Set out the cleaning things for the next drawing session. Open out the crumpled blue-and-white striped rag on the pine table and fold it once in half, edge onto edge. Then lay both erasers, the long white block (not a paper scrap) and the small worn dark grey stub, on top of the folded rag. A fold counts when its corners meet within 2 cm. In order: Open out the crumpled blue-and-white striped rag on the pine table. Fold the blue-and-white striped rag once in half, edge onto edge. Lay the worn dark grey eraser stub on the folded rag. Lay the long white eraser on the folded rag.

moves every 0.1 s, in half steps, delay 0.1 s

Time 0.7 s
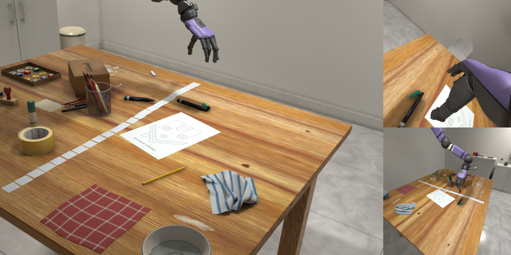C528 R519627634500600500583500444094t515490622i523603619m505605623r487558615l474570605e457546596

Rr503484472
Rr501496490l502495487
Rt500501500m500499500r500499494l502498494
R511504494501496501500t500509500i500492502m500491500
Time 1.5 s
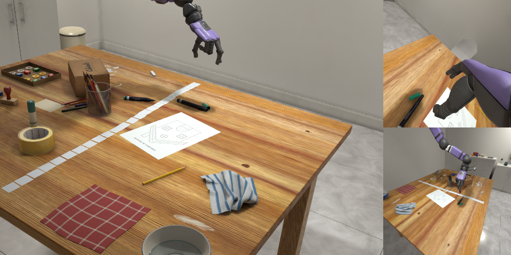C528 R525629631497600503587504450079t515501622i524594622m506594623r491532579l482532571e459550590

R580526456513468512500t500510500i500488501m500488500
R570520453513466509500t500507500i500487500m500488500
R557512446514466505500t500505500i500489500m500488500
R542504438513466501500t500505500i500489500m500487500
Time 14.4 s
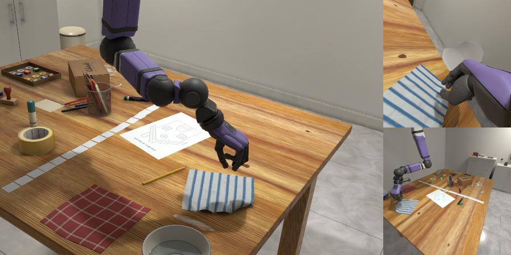C528 R536657494500600500600500493009t515536622i523559622m506560623r492532578l482532570e453597546

R498502500
R487514505
R472528512500498500500
R453544519500494500500
R441554521500494500500
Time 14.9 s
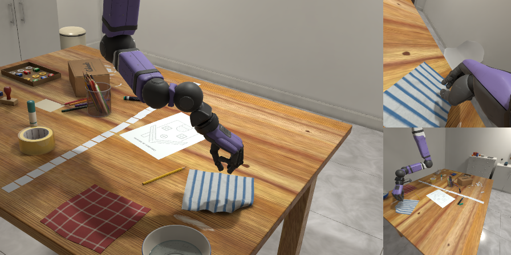C528 R532661496500600500600500495009t515536622i523559622m506560623r492532578l482532570e453597549

R449554520500496500500
R464548515500496500500
R477544506
R487542505
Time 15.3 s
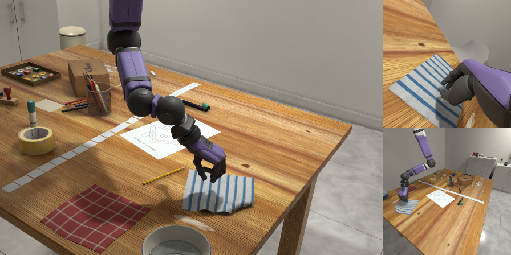C528 R521674500500600500600500498009t515536622i523559622m506560623r492532578l482532570e457595557

R494540503
R502536500
R519520494
R539506492
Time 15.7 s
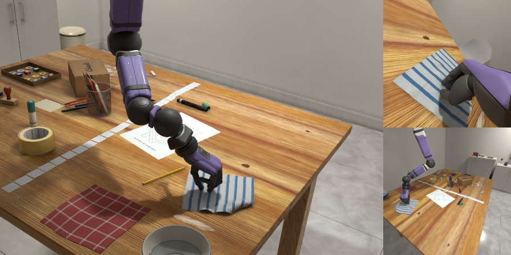C528 R521680500500600500600500498009t515535622i523559622m506558623r492532578l482532570e457595556

R555506491
R564506492
R568506491502502498500t500502500m501502501
R568506491
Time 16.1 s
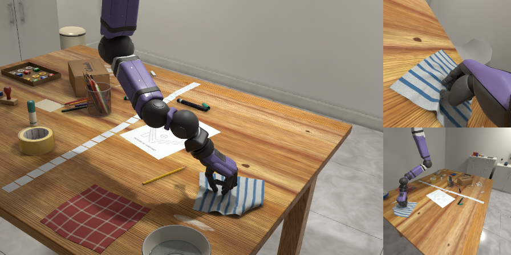C528 R535680497499600500600501498009t515535622i523559622m506558622r492532578l482532570e453598543

R568506491500502500500m501503501
R568506491500502500500
R568506491t500503500
R568506491m500503501
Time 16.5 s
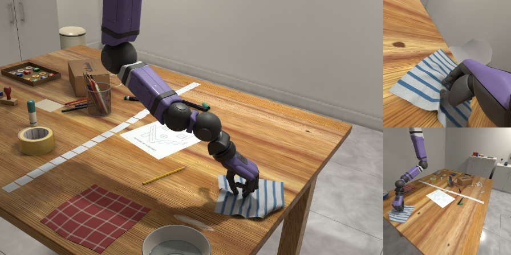C528 R547680495499600500600501497009t515535622i523559622m507558622r492532578l482532570e456599535

R568506491500502498500
R566506492m500503501
R566506493
R566506492
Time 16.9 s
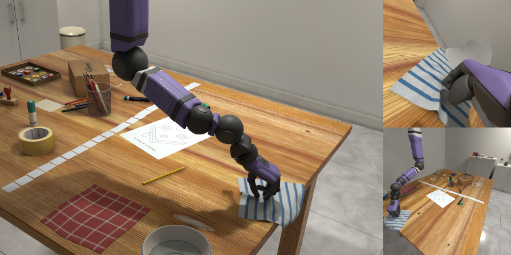C528 R564680493500600500600500496008t515536622i523559622m507559623r492532578l482532570e467601525

R560506493502502500500m499503501
R546506495
R526506499
R508506500
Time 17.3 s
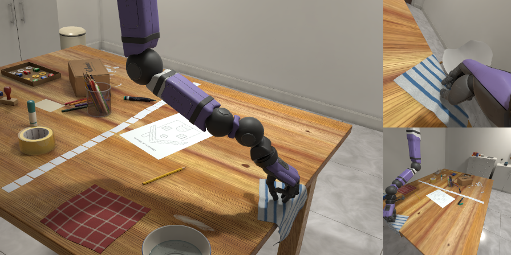C528 R574680491500600500600500495008t515537622i523559622m506559623r492532578l482532570e476600520

Rt499500500
Rm501502501
hold
hold
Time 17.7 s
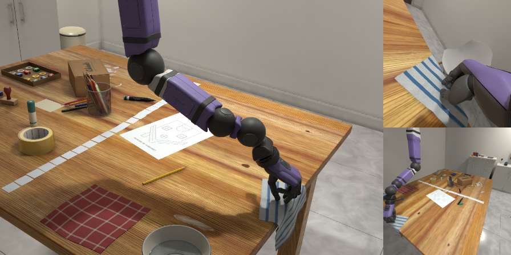C528 R574680491500600500600500495008t515537622i523559622m506559623r492532578l482532570e476600520

Rt499499500
R498506502500500500500
hold
hold
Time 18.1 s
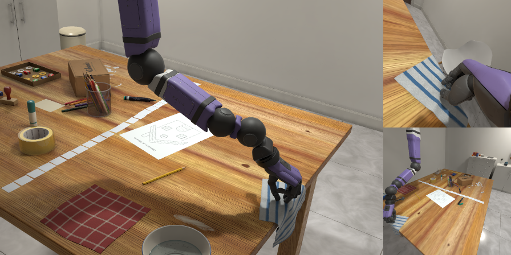C528 R574680491500600500600500495008t515537622i523559622m506559623r492532578l482532570e476600520

hold
Rm500502502
hold
Rt500499500
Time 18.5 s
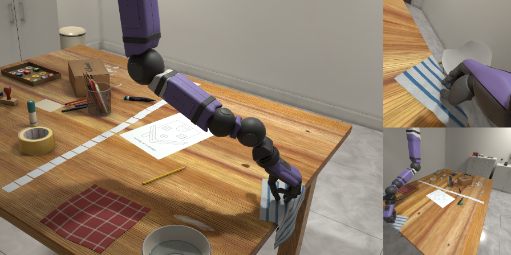C528 R574680491500600500600500495008t515537622i523559622m506559623r492532578l482532570e476600520

hold
hold
Rm501504501
Rt500499501
R493506503500502500500
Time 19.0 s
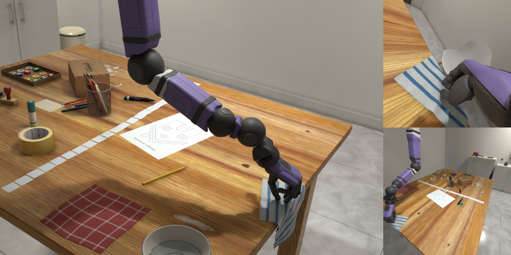C528 R574680491500600500600500495008t515536622i523559622m506558623r492532578l482532570e476600520

R482506512500508500500
R467506521502514502500m500504501
R457508531502520502500m500502501
R451508534500524502500
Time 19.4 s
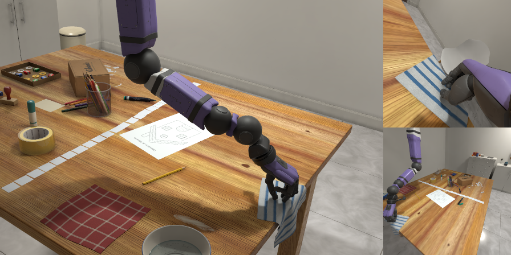C528 R571680493501600500599499490009t515537622i523559622m507561623r492532578l482532570e472600523

R446508537500524502500m500500501
R446508535502524502500
R446508535502526502500t500498500
R447508533500526502500m500499500
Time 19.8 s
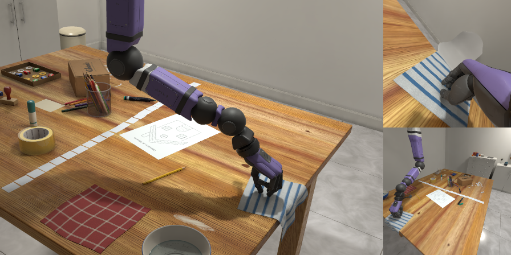C528 R562680500501600500596499472009t515536622i523559622m507561624r492532578l482532570e459600528

R452506527500522502500
R461502522500516502500
R478486514500510502500m499499500
R497468505502504502500t501500500
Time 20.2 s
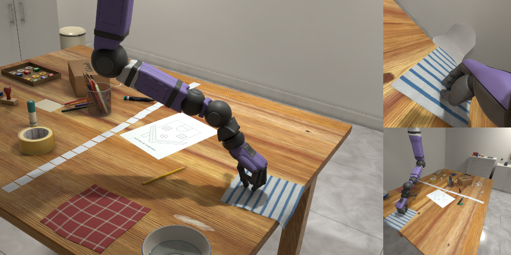C528 R553680505500600500591499458010t514535622i523559622m507560623r492532578l482532570e450599527

R521450492503500506500t501501500m500499499
R541446482506500511500t500501500
R568456473509500517500t500501500
R583472464510500522500
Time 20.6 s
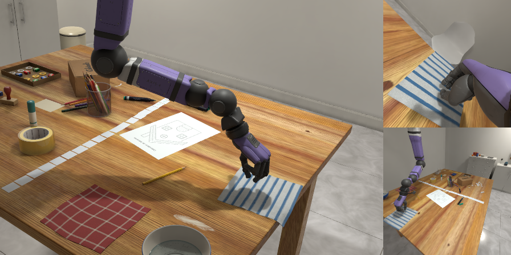C528 R556671504496600502590505456009t515536622i523559622m506559623r492532578l482532570e453600527

R588478461511500524500
R581482464511500524500
R562486472510500519500
R543490482506500511500
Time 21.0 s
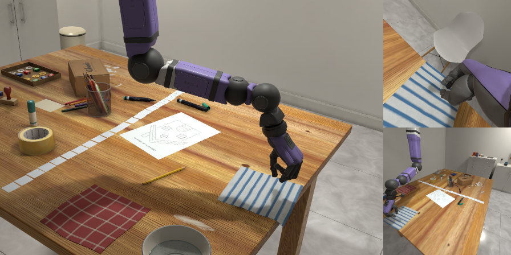C528 R573666496479597510587523457009t515536622i523559622m506559623r492532578l482532570e479600523

R519496490
R506498499500500502500
R498502500
hold
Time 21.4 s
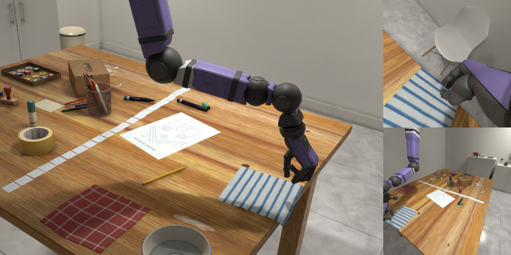C528 R579664494474596513586530458009t515536622i523559622m506559623r492532578l482532570e488598520

R500502500500500498500
R497508507497498494500
R494516513494498489500
R490526522492496481500
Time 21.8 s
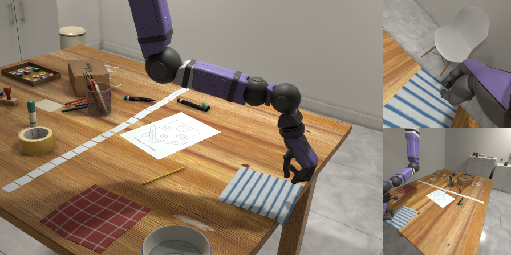C528 R579665494475596512587528458009t515536622i523559622m506559623r492532578l482532570e487598521

R491530528489496476500
R489532529489496474500
R491532526489496474500
R491532518492496481500
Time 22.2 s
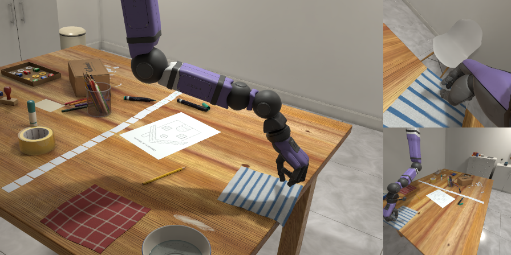C528 R578671500491599504591510460009t515536622i523559622m506559623r492532578l482532570e477600524

R496532511496498491500
R501532504
R502530502
R507518497500502500500
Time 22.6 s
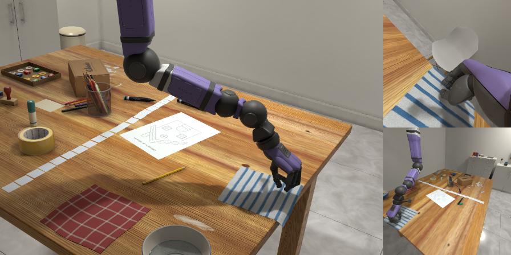C528 R577678502500600500592500461009t515536622i523559622m506559623r492532578l482532570e473600525

R514506489500506500500
R518504486500508500500
R516500489500506500500
R509482492500504500500
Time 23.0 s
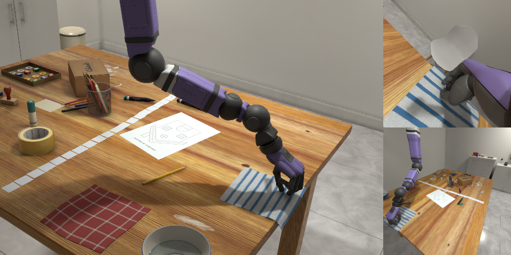C528 R580680500500600500591500458009t515535622i523559622m506559622r492532578l482532570e477600524

R503464495500502502500
R505456493504498511500
R508460488510498520500
R513468481514496528500
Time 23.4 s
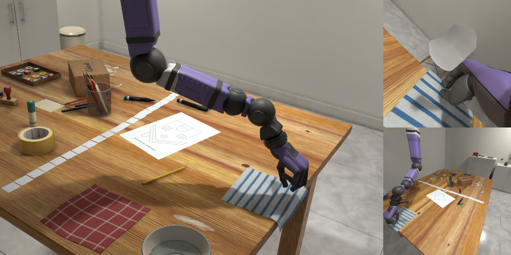C528 R581674499496600502590504457009t515536622i523559622m506559622r492532578l482532570e478600524

R509478484514496530500
R508482486511496524500
R504488491507498517500
hold
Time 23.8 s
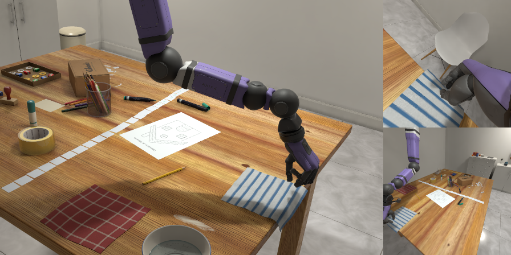C528 R582668496476596511588527461009t515536622i523559622m506559622r492532578l482532570e491597520

hold
hold
hold
hold
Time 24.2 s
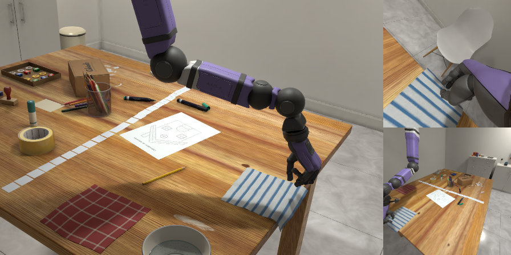C528 R582668496474596512587529461009t515536622i523559622m506559622r492532578l482532570e491597520

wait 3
R506504501503498507500t500495500i500505501m500506501
R515510501505494515500t500486500i501516501m500514500
R526516499508492523500t500483500i500515501m500517500
R528524499512490528500i500513500
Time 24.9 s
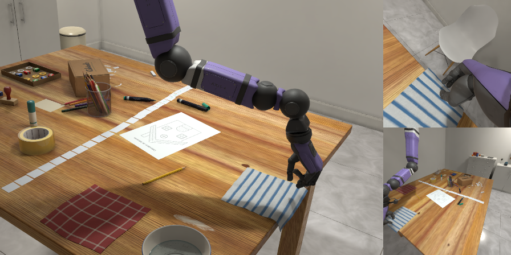C528 R584669496466593514586537464026t515528622i524569624m506568623r492532578l482532570e500594517

R528526497509492525500i500505499
R520530498508494519500
R506542501
R502546500
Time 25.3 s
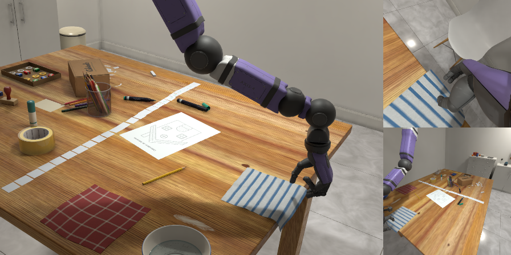C528 R588674496451585517580552472044t515519622i524577623m506577623r492532578l482532570e515586512

R491542506
R487530509
R480518512
R478508514
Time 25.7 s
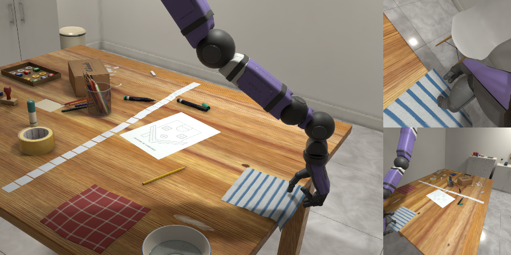C528 R587683496450585518580553472044t515518622i524577623m506577623r492532578l482532570e520583511

R485502509
hold
R500498500
hold
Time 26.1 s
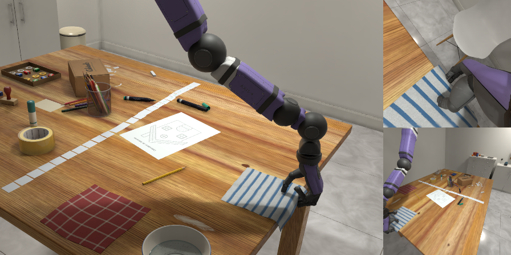C528 R584684498450585518580553472044t515518622i524577623m506577623r492532578l482532570e515586513

hold
hold
R502498500t500505500i500496500m500496500
R504498499t500506500i500495500m500495500
R506496499m500495500
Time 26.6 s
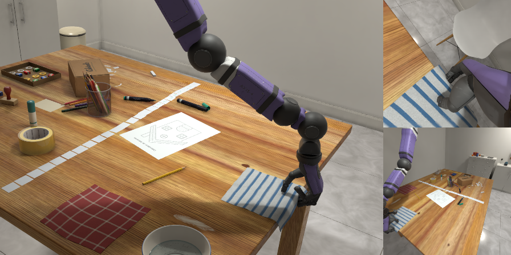C528 R584684499450585518580553472043t515519622i524576623m506576623r492532578l482532570e515586513

R504496499t500504500i500496500m500495500
R502496500t500504500i500496500m500495500
R504496499t500504500i500496500m500495500
R504496499t500504500i500496500m500495500
